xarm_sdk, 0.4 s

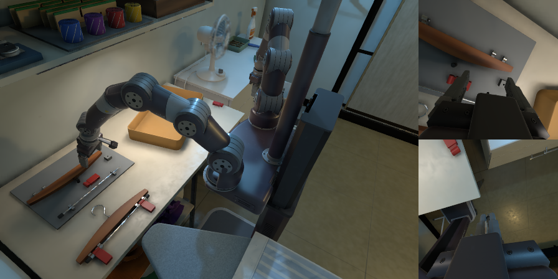R 214 -483 952, 0 -1 -100, -9 -100 1, 8. L 592 317 902, 32 -4 -95, 24 -96 12, 82. Base. Camera -137 708 1678, 33 -66 -67, -85 -51 8
right.set_servo_cartesian([214.0, -483.0, 952.4, 179.5, 0.1, -5.4])
right.set_gripper_position(70)
left.set_servo_cartesian([592.3, 316.5, 902.3, 172.5, -17.1, 16.4])
left.set_gripper_position(743)
base.move(0.0, 0.0, 0.0)

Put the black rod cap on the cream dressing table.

right.set_servo_cartesian([213.8, -482.5, 952.8, 179.3, 0.1, -5.4])
right.set_gripper_position(1)
left.set_servo_cartesian([583.7, 399.4, 878.1, 179.8, -18.8, 1.0])
